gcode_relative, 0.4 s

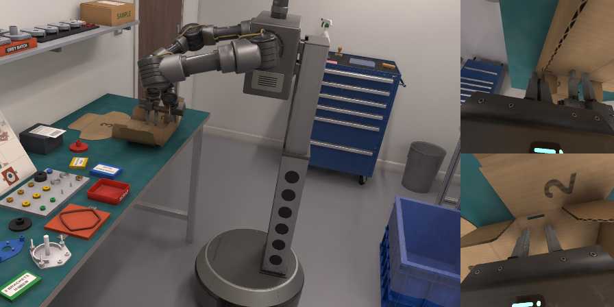R 571 -64 15, 0 0 -100, -100 -1 0, 30. L 448 -22 67, 2 -57 -82, 100 1 2, 3. Base. Camera -39 1702 791, 11 -89 -44, -98 -17 11

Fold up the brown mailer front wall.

T1 G91 G1 X0.0 Y0.0 Z42.9 A-0.1 B-0.2 C0.0 S69.9
T2 G91 G1 X0.0 Y0.0 Z0.0 A0.0 B0.0 C0.0 S0.0
